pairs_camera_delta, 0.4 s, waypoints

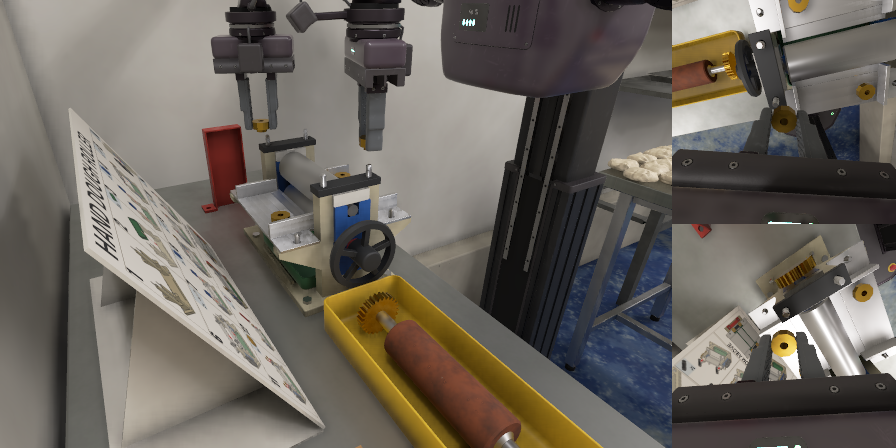R -116 -160 657, 1 88 47, 100 -2 2, 26. L 45 -114 558, 1 88 47, -19 -46 87, 26. Base. Camera 391, -1 -88 -47

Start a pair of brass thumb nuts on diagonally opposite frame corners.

R: position x=+1 y=-15 z=+7 rotation rx=-0.4 ry=-41.3 rz=-22.0 grip=-8 | L: position x=-1 y=+13 z=-6 rotation rx=+0.0 ry=-10.6 rz=-5.7 grip=-8 | base forward=+0 left=+0 turn_left=+0.0
